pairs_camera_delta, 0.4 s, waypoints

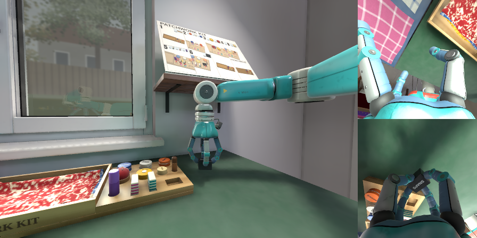R 83 133 389, 1 100 5, -7 5 -100, 24, tips 0 -17 122, 25 0 123, 0 20 123, -24 0 123. L -415 19 56, -1 100 3, -14 -4 99, 67, tips 0 40 124, 96 0 109, 0 -40 123, -96 0 109. Base. Head -36 2. Camera 990, 0 -100 -4

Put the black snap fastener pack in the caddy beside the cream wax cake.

R: position x=-55 y=+3 z=-45 rotation rx=-0.5 ry=-18.2 rz=-0.9 grip=-15 thumb thumb_x=+0 thumb_y=+18 thumb_z=-10 index index_x=-29 index_y=+0 index_z=-15 middle middle_x=+0 middle_y=-27 middle_z=-16 ring ring_x=+29 ring_y=+0 ring_z=-16 | L: position x=+0 y=+0 z=+0 grip=-1 thumb thumb_x=+0 thumb_y=+0 thumb_z=+0 index index_x=+0 index_y=+0 index_z=+0 middle middle_x=+0 middle_y=+0 middle_z=+0 ring ring_x=+0 ring_y=+0 ring_z=+0 | base forward=+0 left=+0 turn_left=+0.0
